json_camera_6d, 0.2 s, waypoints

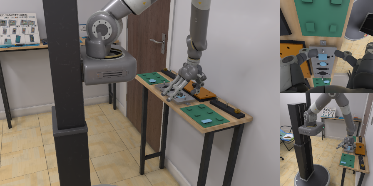R 238 9 1288, -8 87 49, -91 14 -39, 48, tips 0 -37 158, 30 123 159, 0 35 161, -30 119 162. Base. Camera 1427, 3 -91 -40
{"arm": {"position": [0.238, 0.009, 1.288], "rotation": [0.409, 0.477, -0.778, -0.909, 0.137, -0.394], "gripper": 0.048, "thumb": [0.000, -0.037, 0.158], "index": [0.030, 0.123, 0.159], "middle": [0.000, 0.035, 0.161], "ring": [-0.030, 0.119, 0.162]}, "base": [0.000, 0.000, 0.000]}

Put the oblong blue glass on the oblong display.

{"arm": {"position": [0.268, 0.046, 1.206], "rotation": [0.411, 0.449, -0.793, -0.909, 0.136, -0.394], "gripper": 0.049, "thumb": [0.000, -0.037, 0.159], "index": [0.030, 0.124, 0.157], "middle": [0.000, 0.035, 0.161], "ring": [-0.030, 0.125, 0.157]}, "base": [0.000, 0.000, -0.001]}
